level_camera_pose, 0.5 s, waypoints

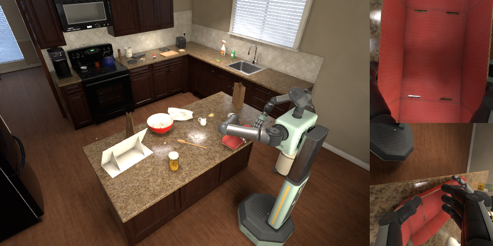R 709 1284 1671, -46 74 -48, -54 -67 -51, 39, tips 0 -29 145, 23 28 147, 0 27 146, -23 28 147. L 504 1355 1615, 22 94 26, 70 3 -71, 126, tips 0 102 125, 23 -98 132, 0 -102 129, -23 -108 124. Base. Camera 2303, 0 59 81, 100 0 0
R677821668454574452446433449039t500500500i500500500m500500500r500500500 L626839654522594526570503429126t500500500i500500500m500500500r500500500 B500500500

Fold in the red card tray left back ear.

R672834670454575452446433449039i500499499 L627841653524594525571500429126t500498502i500502502m500502502r500508507
